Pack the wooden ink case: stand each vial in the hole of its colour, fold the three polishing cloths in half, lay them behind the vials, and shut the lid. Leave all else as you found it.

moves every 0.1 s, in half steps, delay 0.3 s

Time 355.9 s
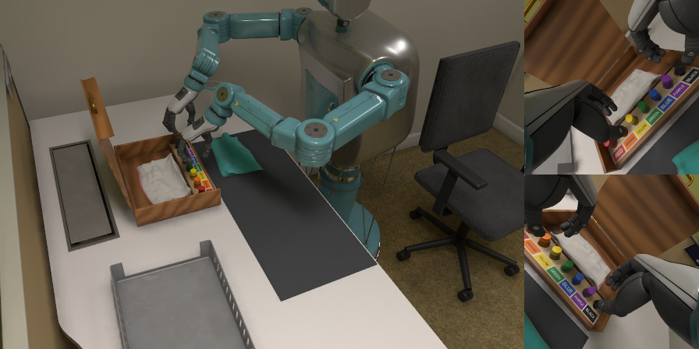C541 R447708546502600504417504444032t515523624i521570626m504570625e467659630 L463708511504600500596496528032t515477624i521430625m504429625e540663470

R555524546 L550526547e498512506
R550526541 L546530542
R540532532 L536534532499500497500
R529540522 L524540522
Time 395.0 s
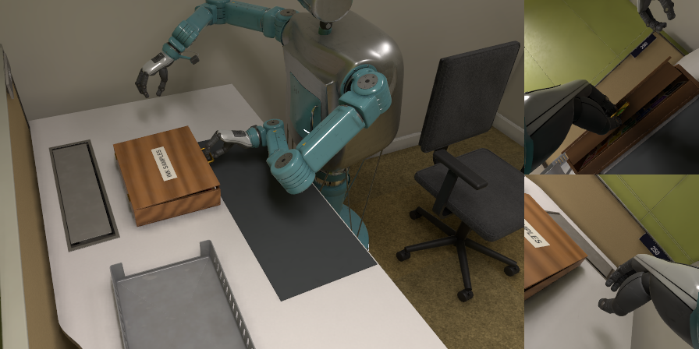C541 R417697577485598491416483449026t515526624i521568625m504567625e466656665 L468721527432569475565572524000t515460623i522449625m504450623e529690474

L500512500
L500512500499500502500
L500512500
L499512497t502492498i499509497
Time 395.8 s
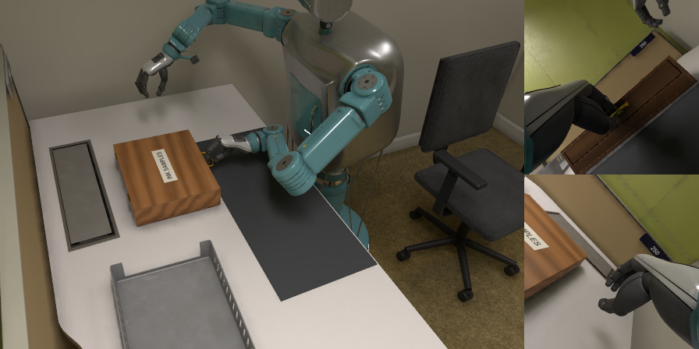C541 R417697577485598491416483449026t515526624i521568625m504567625e466656665 L468726527431568474564573523000t516459623i522448626m504451623e530693475

hold
Li499509497
Lt501494498i500507497m500498501
L502498501t500498500i500503499m500499501
L506498502t500501500i500500499m500499500e509508497
L508498502t500501500i499499500e513514498
L508498502t500502500i499499500m500498500e513514498
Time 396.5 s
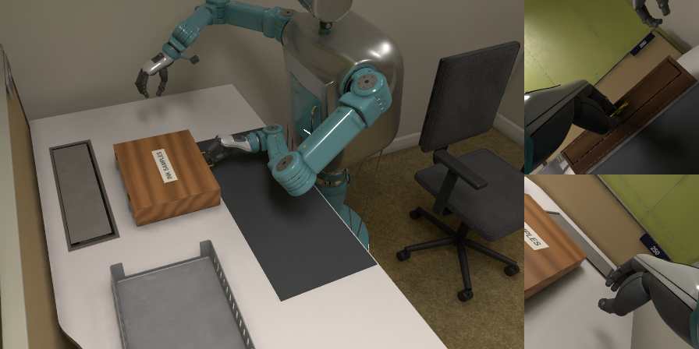C541 R417697577485598491416483449026t515526624i521568625m504567625e466656665 L468726527432568474564573524000t516459623i521448626m504451623e530693475

L507498504t500503500i500499500m500498500e509510499
L507498504t500506500i500495499m500494499
L507498504t500512501i500488499m500489500
L509498505t500510501i500486498m500487500e510510501
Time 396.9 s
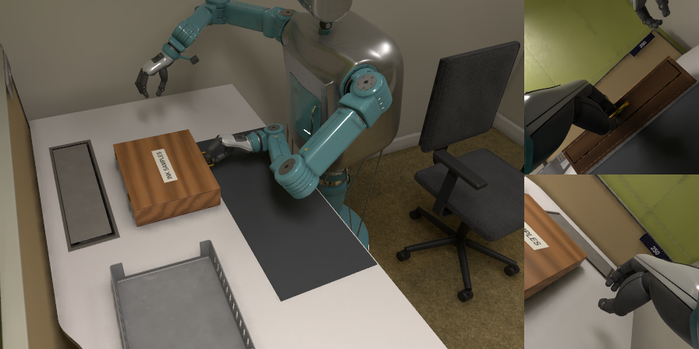C541 R417697577485598491416483449026t515526624i521568625m504567625e466656665 L469725527432569474564573524000t515461623i521445626m504448624e532695475

L507498504i500492500m500487501e515516500
L504498501i500499500m500495501e513514498
Lm500500501e507508498
hold
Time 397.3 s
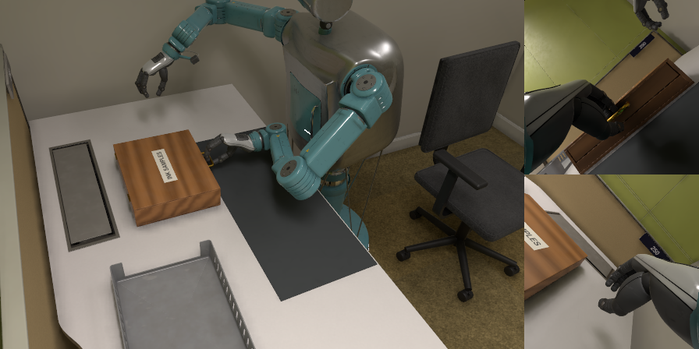C541 R417697577485598491416483449026t515526624i521568625m504567625e466656665 L470725528432569475564573523023t515471624i521432625m504435624e534696475

Lm500502500
hold
hold
hold
hold
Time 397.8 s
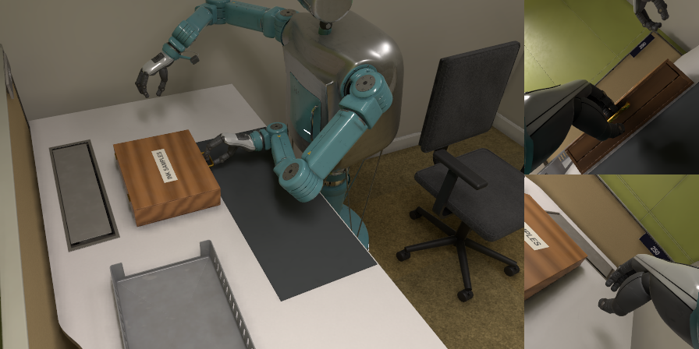C541 R417697577485598491416483449026t515526624i521568625m504567625e466656665 L471725528432569475564573523025t515473624i521433625m504433625e535698475

L499502497
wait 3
L507488504501500498500t500506500i500495500m500495500e509508499
L515476507502500494500t500508500i500493500m500493500e515512498
L517466505503502490500e512506495
L516462503506502489500e510504495
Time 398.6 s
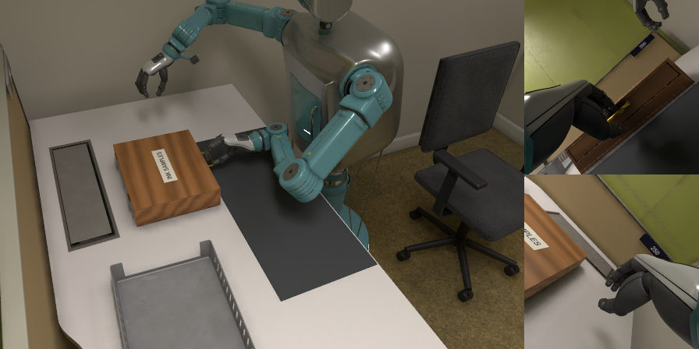C541 R417697577485598491416483449026t515526624i521568625m504567625e466656665 L470725528432569474564573523025t515473624i521433625m504433625e536698475

L511464499506500487500e509506497
L506468495505500485500e503500497
L500470494505500485500
L498470493505500485500
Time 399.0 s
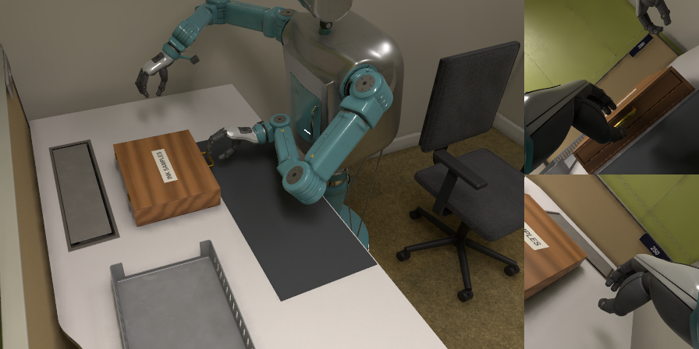C541 R417697577485598491416483449026t515526624i521568625m504567625e466656665 L474719529436573477569568525039t515480624i521426625m504426625e538700474

L500472494505500485500
L500472494506502487500
L500474494506502487500
L500478494504500489500
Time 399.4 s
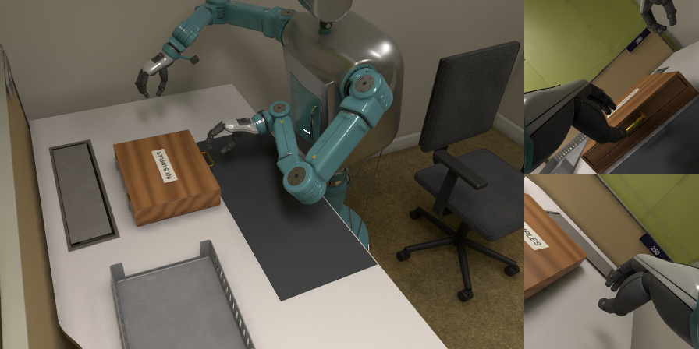C541 R417697577485598491416483449026t515526624i521568625m504567625e466656665 L475712528445581480576559527040t515481624i521426625m504426625e538699473

L501482496503500490500
L501488498502500492500
L501494498
hold
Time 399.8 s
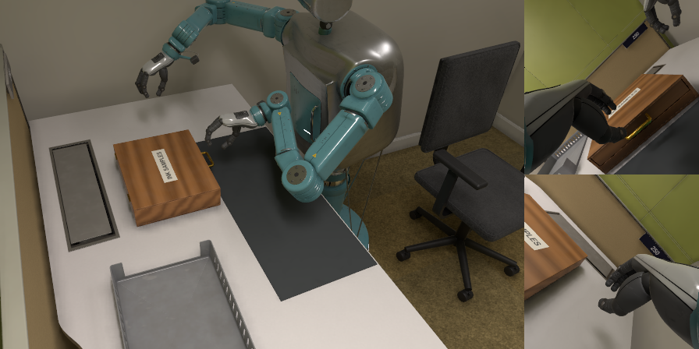C541 R417697577485598491416483449026t515526624i521568625m504567625e466656665 L475707526453586483582550528040t515481624i521426625m504426625e536697473

hold
B499500500
B491500500
B476500500
B461500500
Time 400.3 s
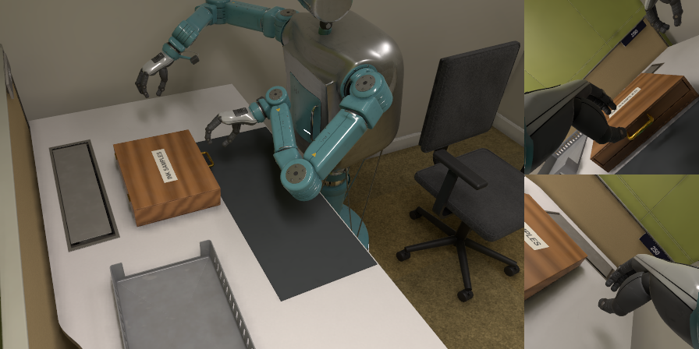C541 R417697577485598491416483449026t515526624i521568625m504567625e466656665 L475706526456588484583547529040t515481624i521426625m504426625e535696473

B451500500
L502498501 B448500500
B454500500
B466500500
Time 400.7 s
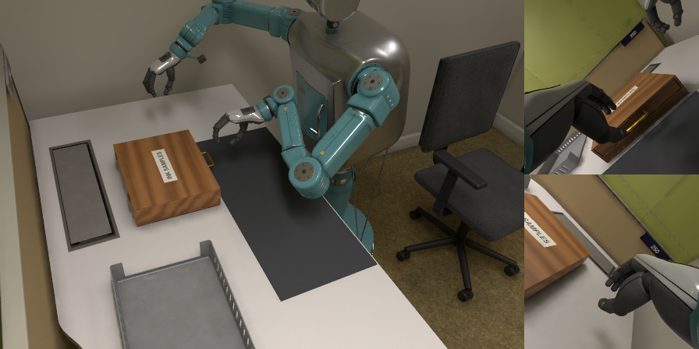C541 R425697581485599491416483449026t515526624i521568625m504567625e474656669 L483706530456588484583547529040t515481624i521426625m504426625e544696477

B482500500
hold
hold
hold
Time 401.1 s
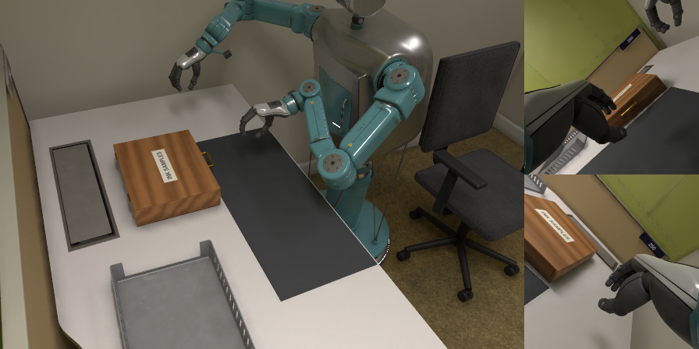C541 R444696590485598491416482449026t515526624i521568625m504567625e492656677 L502705539455588484583548529040t515481624i521426625m504426625e562696485

hold
hold
hold
hold
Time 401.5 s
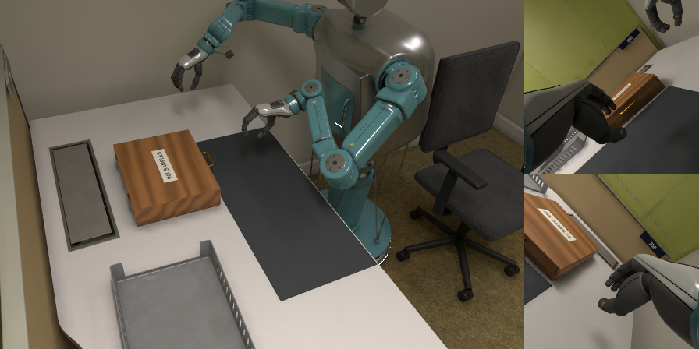C541 R444697590485598491416483449026t515526624i521568625m504567625e493656678 L502706539455588484583547529040t515481624i521426625m504426625e562696486

hold
hold
hold
hold
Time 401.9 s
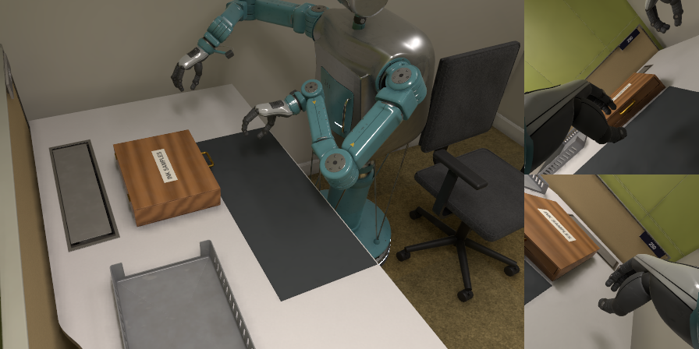C541 R444697590485598491416483449026t515526624i521568625m504567625e493656678 L502706539455588484583547529040t515481624i521426625m504426625e563696486

hold
hold
hold
hold
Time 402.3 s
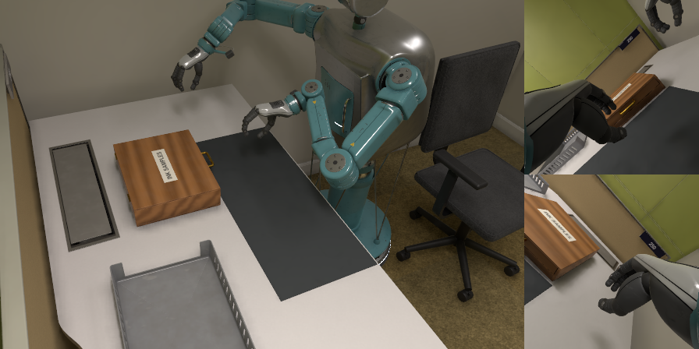C541 R444697590485598491416483449026t515526624i521568625m504567625e493656678 L503706539455588484583547529040t515481624i521426625m504426625e563696486

done
